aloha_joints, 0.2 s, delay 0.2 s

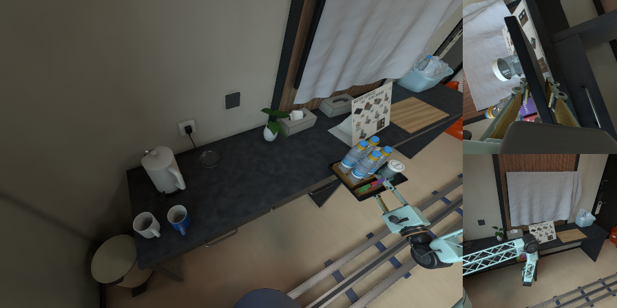R joints 35 77 112 111 93 -70, 813 -168 45, 83 55 -1, -27 39 -88, 34. Torso joints 124. Base. Camera 51 247 819, 58 30 -76, 46 -89 0
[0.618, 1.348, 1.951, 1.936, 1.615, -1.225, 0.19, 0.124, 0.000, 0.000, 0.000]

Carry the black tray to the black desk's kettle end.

[0.619, 1.363, 1.940, 1.929, 1.656, -1.180, 0.17, 0.124, -0.038, 0.030, 0.000]
